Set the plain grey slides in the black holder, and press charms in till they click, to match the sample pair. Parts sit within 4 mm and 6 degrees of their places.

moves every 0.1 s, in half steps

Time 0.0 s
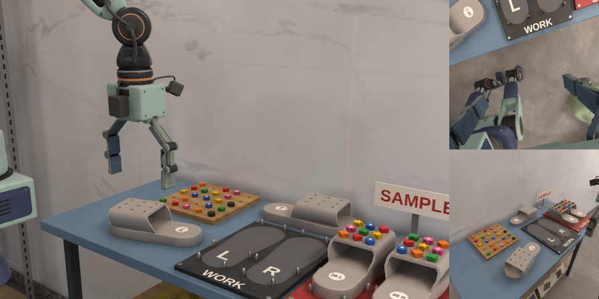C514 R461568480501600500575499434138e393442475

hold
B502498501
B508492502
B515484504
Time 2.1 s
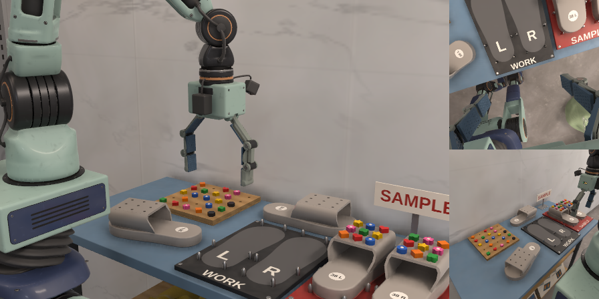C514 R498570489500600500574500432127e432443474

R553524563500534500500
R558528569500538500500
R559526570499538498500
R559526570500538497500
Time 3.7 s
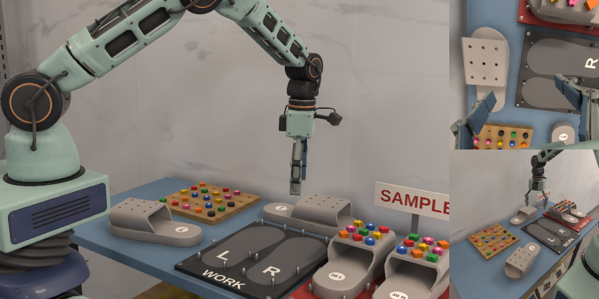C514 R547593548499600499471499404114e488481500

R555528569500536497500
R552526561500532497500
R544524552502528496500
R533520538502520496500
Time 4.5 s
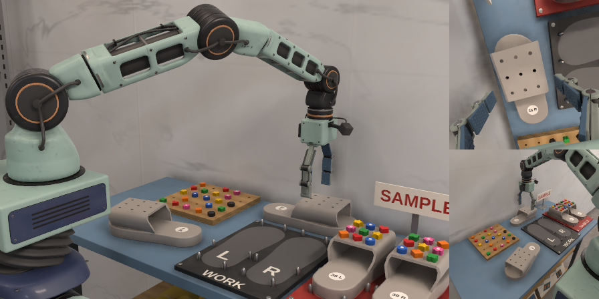C514 R561601565500600500443500418114e494502517

hold
R501514502
R500532503
R500546503
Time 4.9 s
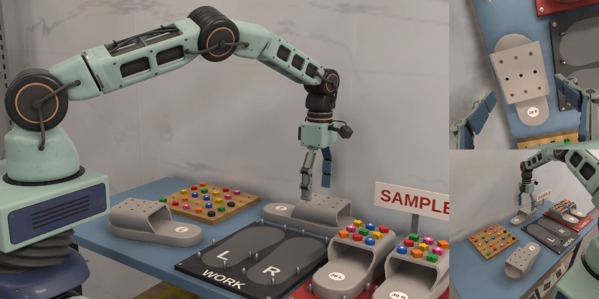C514 R561605565500600500443500418114e494504517

R498548501
R500540500
R500526500
R502512499
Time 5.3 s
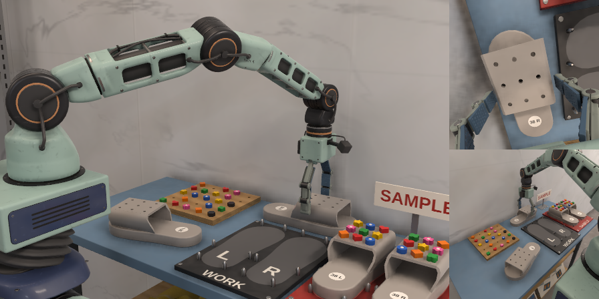C514 R561613565500600500443500418114e495508518

hold
hold
R500500500500500500466
hold
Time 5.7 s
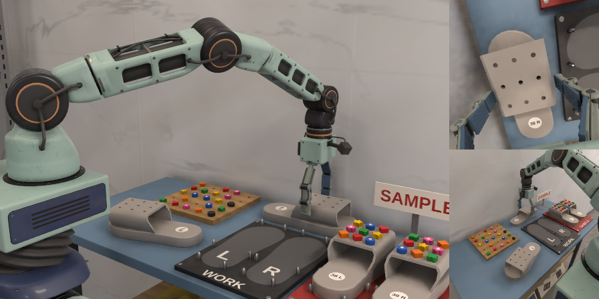C514 R561613565500600500443500418114e495509518

hold
hold
hold
hold
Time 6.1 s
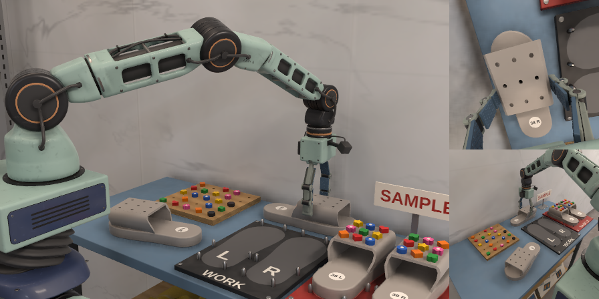C514 R561613565500600500443500418090e495509518

R500502500
R500492500
R500478500
R499454496500496500500e496472485
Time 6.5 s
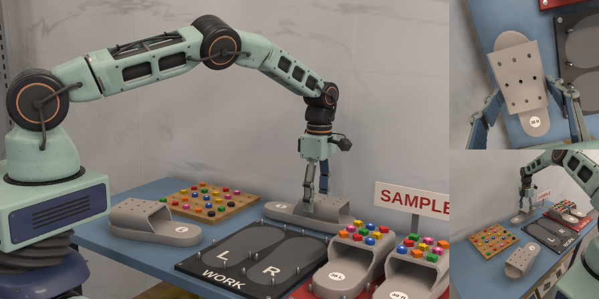C514 R561610565500600500443500418082e495507518

R496438488500490500500
R488434476500480500500
R485442466500470500500
R483456460501466502500
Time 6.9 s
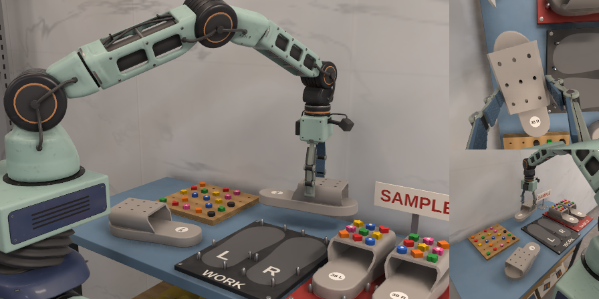C514 R559598560501600500455500411081e493496512

R483470457500464503500
R482480458498464501500
R480484459500464500500
R482488458501464502500
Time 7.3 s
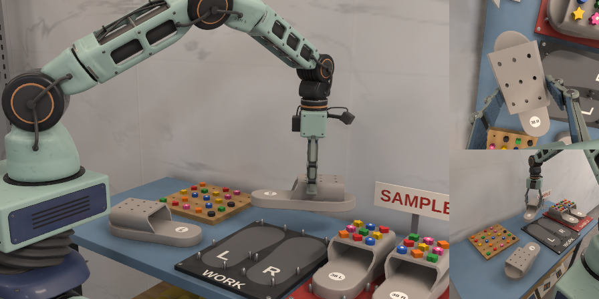C514 R554593550501600500485501401081e490487503

R482492458500466503500
R482496458498466501500e496482460
R482498458498464501500
R483500457500464503500
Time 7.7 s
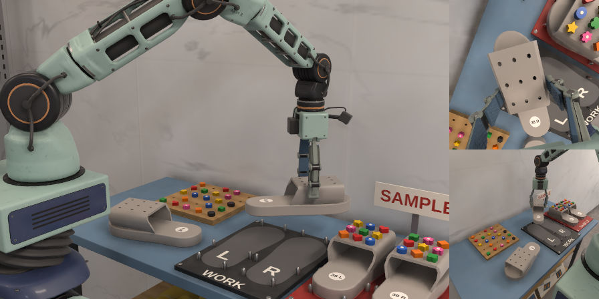C514 R551592541500600500512500401081e489482494

R482502458500466503500
R482502458501466502500
R480504457501464502500
R482506458501464502500
